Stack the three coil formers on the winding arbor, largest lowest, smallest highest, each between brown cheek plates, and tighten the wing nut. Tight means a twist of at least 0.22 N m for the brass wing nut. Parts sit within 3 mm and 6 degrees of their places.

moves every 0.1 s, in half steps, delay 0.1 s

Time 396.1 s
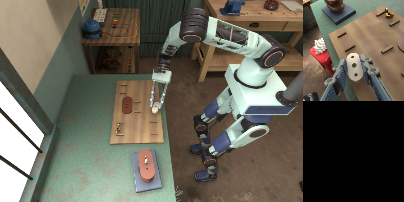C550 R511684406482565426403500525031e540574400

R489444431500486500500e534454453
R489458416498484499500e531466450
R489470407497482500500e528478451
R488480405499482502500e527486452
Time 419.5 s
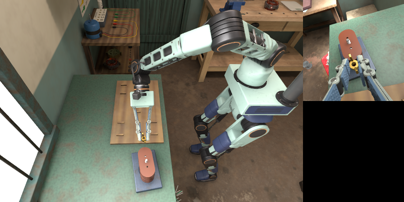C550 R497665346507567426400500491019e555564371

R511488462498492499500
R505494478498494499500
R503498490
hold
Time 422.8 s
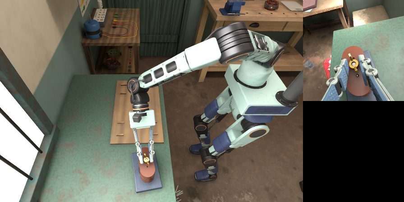C550 R499669325511567427401500485031e559568363

hold
hold
R500500500502500501500
R500498500504500501500
R500496500509500502500
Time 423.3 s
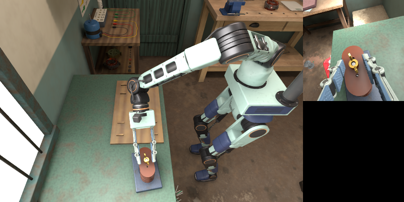C550 R499669325511567427401500485043e559568363

R500496497516500503500
R501494496522500502500
R500492497527500505500
R501492498532500506500
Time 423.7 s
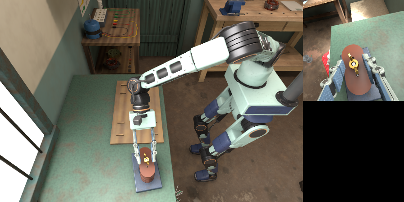C550 R499668325510575435401500485043e563565359

R501490498533498507500
R500488497535498505500
R498488496535500505500e542508459
R498490496535500505500e542514459
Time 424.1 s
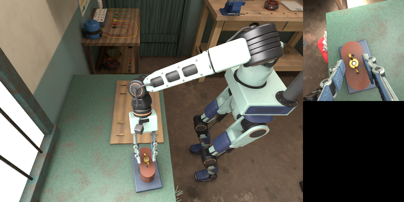C550 R499665325507589455401500484043e572563352

R501490496535500505500e536518463
R500490497533500507500
R500490497532500506500
R500490497527500505500
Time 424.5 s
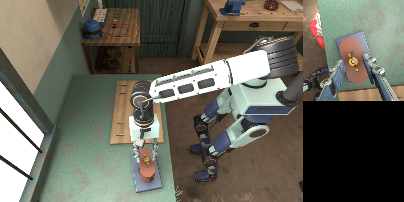C550 R499663324503598480401500485043e580567344

R498494499523500504500
R500496500519498503500
R500498500512498502500
R500498500504500501500
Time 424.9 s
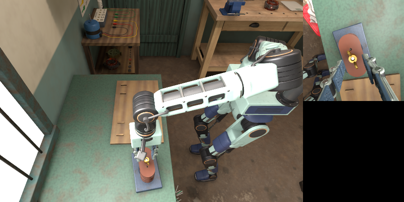C550 R499661323500600498401500485043e584572340

hold
hold
hold
R500500500500500500460
R500500500500500500460
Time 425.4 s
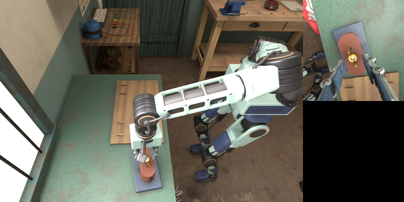C550 R499661323500600500401500485043e584572339

R500500500500500500460
R500500500500500500464
hold
hold
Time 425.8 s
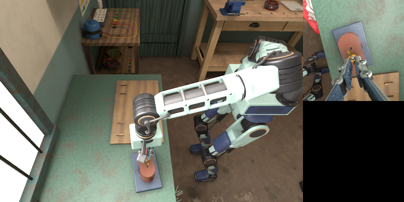C550 R499661323500600500401500485009e584572339

hold
hold
R512498502
R529498506
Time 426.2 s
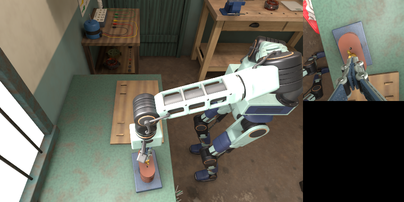C550 R499661323500600500401500485000e584572339

R537502505
R533512504
R520522491
R508526475
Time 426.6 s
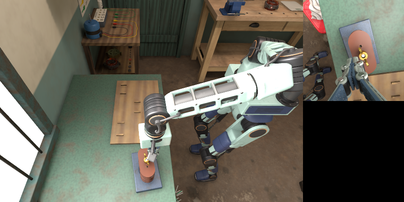C550 R506663324500600500401500485000e590569338

R491522464501498498500
R472514459501492498500
R454504467500490500500
R441502487499488502500
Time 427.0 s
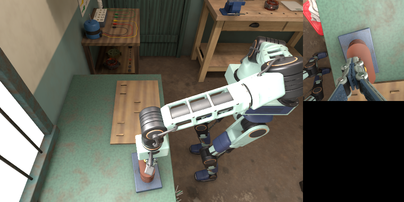C550 R503666316500600501402501481000e587575337

R442502514497488500500
R456502541497488500500
R481500554499488502500e494490508
R506498562499488502500
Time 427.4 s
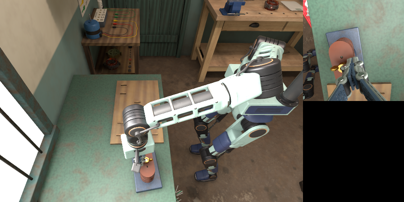C550 R493667321500600500404500472000e576579341

R532498550500488500500
R553498533501488498500
R561500504501488498500
R556500476503488500500
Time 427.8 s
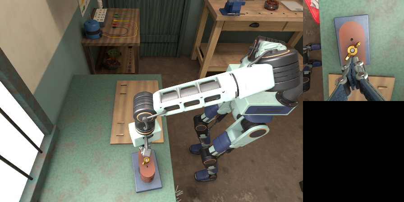C550 R500667330500600500407500464000e582572340

R537500455503490500500
R516500440501490498500
R487502440500488497500
R461502452498488499500
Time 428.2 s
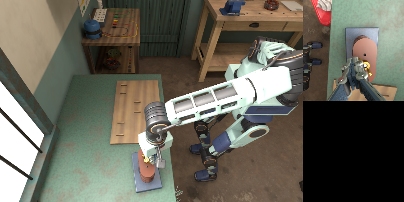C550 R506666320499600501410500456000e589571338

R445504475498488499500
R439502501497488500500
R447502529497488500500
R465498552499488502500
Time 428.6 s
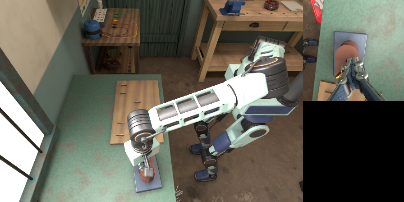C550 R495667316500600501415501448000e579578340

R489498561499488502500e502480507
R518498559499490502500
R544500541500490500500
R560500519501488498500
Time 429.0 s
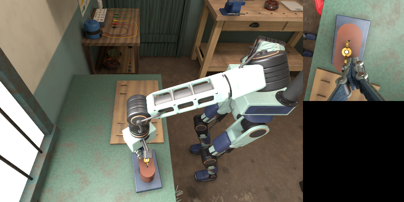C550 R494667327500600500419499442000e578574342

R559500489503488500500
R549500463502488501500
R529500446501488498500
R501500439500488497500
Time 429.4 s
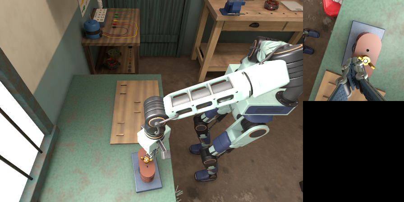C550 R506667325499600500425499434000e588568340

R472504446498488499500
R452504460498488499500
R442502488500488500500
R441502518499488502500
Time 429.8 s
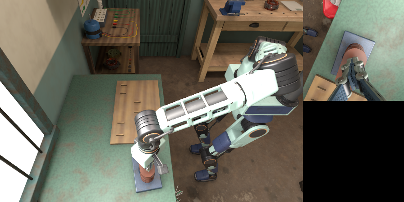C550 R500667315500600501431501427000e583574339

R456500541497488500500
R478500557497490500500
R505500559499490502500e516472503
R533498551500488500500
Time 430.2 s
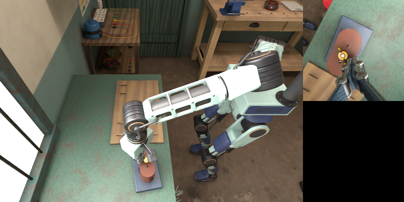C550 R493667324500600500438500422000e575575343

R551498529500488500500
R560498503502488501500
R556500476503488500500
R541500454503488497500
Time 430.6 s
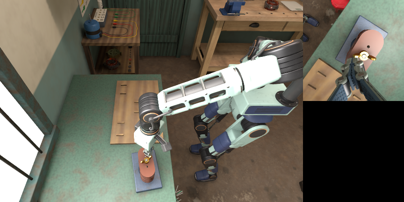C550 R503667329499600499445499416000e584567342

R514502442501488498500
R486504439500488500500
R463504451498488499500
R442502476498488499500
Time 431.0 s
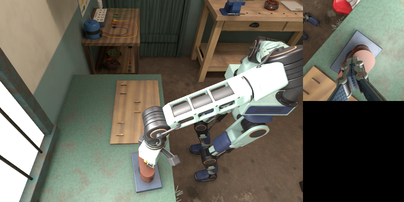C550 R506667318499600500452500412000e586569340

R438502506498488499500
R448500532497490500500
R466500550499490502500
R493498559499488502500e505476507
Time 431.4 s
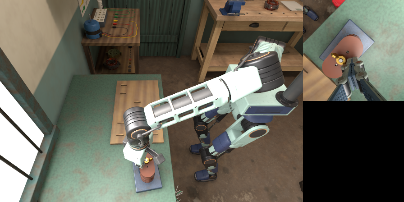C550 R493667319500600500461500408000e575576343

R519500555499488502500
R542500543500488500500
R558498517500488500500
R559498489502488501500
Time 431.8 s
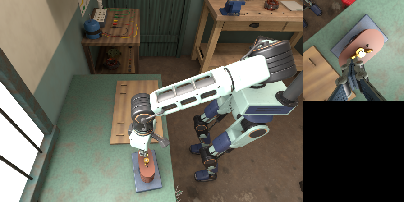C550 R498668330500600499469499405000e579569344

R550500471503490500500
R527500465501492498500
R510494472
R502480486
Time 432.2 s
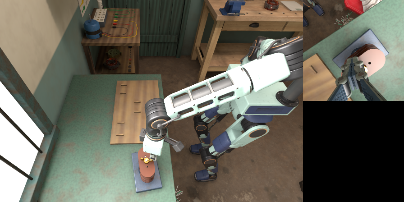C550 R507667325499600500476500403000e587564342

R495470493
R484474497
R471486497500500500540
R463496495500500500540
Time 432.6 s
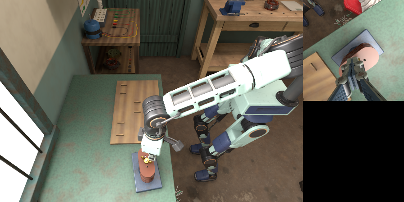C550 R505662323500600500476500403000e586564343

R468500497500500500540
R484502500500500500538
hold
hold
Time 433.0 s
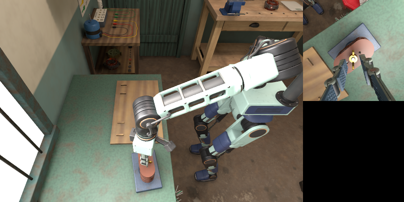C550 R500662322500600500476500403039e581567344

hold
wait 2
R500504500
R500512500
R500520500500502500500
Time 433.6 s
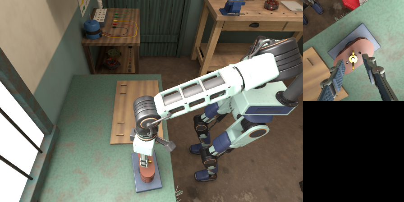C550 R500662322499600500476500403043e581567344

R500524500
R500522500
R500516500500502500500
hold
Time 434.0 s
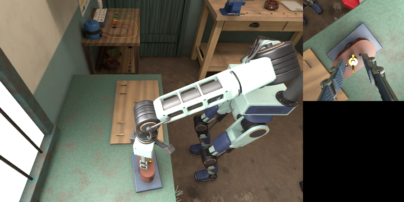C550 R500667322500600500475500403043e581569343

hold
R500500500500500500460
R500500500500500500460
R500500500500500500460
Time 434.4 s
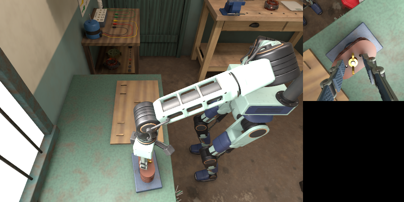C550 R500668322500600500474500403043e580570343

R500500500500500500464
hold
hold
R500500497500502500500
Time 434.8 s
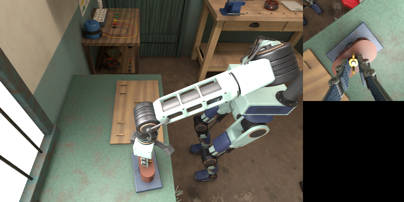C550 R500668323500600500474500403019e580570343

R500500497500520500500
R500500497500544500500e508512491
R500500497500566500500
R498500499502584501500
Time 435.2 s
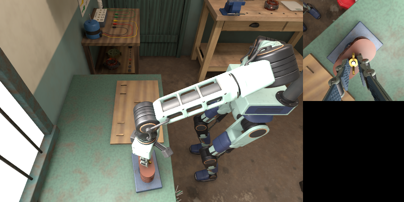C550 R500668323500600500464500407019e581571342

R498500499502592501500
R498500499502594501500
R498498499502594501500
R498498499503594503500
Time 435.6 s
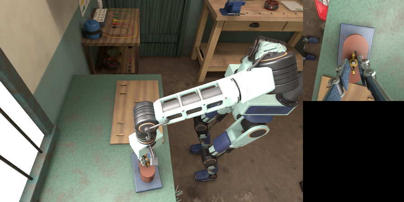C550 R500668322500600500412500453019e582574340

R498498499503594503500e510522485
R498498499502590501500
R498498499502576501500
R500498500502558501500
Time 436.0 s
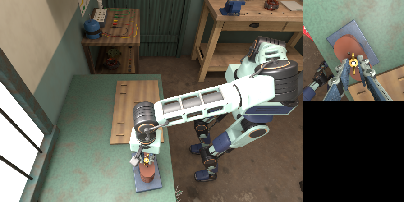C550 R500668322500600500401500512019e584578337

R500498500500532503500
R500498500499512502500
hold
hold
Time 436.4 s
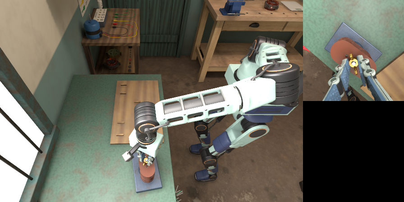C550 R500668322500600500411500545019e585579336

hold
hold
R500496500
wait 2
R500496500500518500500
R500496500500538500500
R500496500502558501500
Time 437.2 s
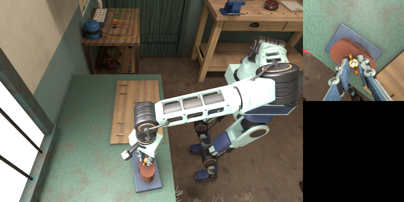C550 R499668322500600500415500553019e585579336

R502496501503570500500
R502496501502578501500e505518491
R500498500500578500500
R500498500500566500500
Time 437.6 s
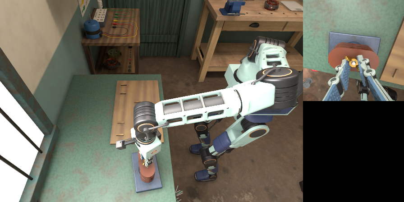C550 R499668322500600500453500588019e585582335

R501498498500552500500
R501498498502542501500
R501498498500536500500
R501498498500536500500
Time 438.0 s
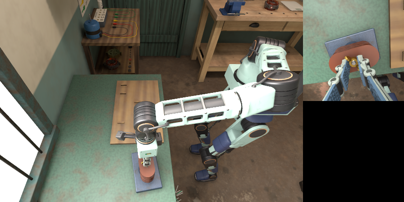C550 R500668322500600500486500599020e586583334

R500498497500534500500
R500498497500522500500
hold
hold
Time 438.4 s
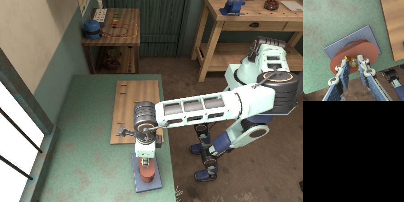C550 R500668322500600501503499600020e586584334

R500498497500506500525
hold
hold
hold
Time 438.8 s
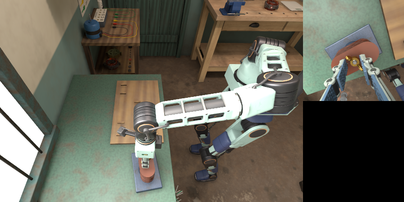C550 R500668322500600501505499600038e586584334

hold
hold
R502498501
R500492500
R500484500
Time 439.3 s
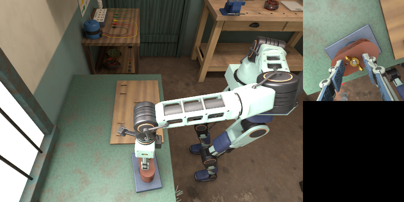C550 R500668322500600501506499600045e586584334

R500470500
R500454500
R498438499
R498424499
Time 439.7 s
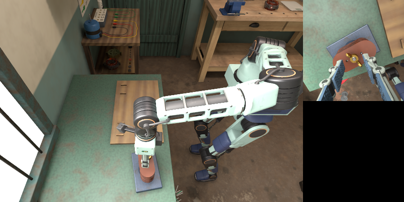C550 R500663322500600501506499600045e586581335

R500420500e501470511
R500422500498500499500e498472512
R498434499
R497448500
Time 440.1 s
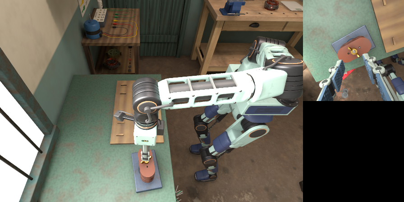C550 R500644322500600500505500600045e587574337

R500466497
R501480498
R500492500
hold
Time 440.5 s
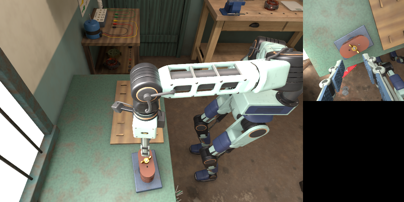C550 R500635322500600500506500600045e586570339

R500500500
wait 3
R500502500
hold
hold
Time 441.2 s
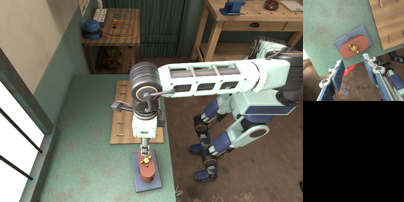C550 R500635322501600500506500600045e586570339

hold
hold
hold
hold
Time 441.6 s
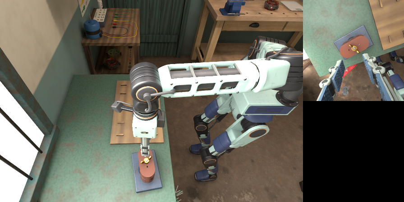C550 R500635322501600500506500600045e586570339

hold
hold
hold
hold
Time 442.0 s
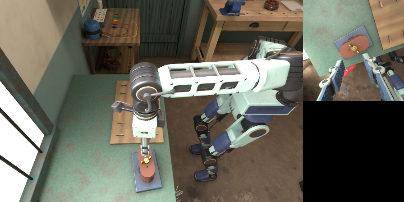C550 R500635322501600500506500600045e586570339

done
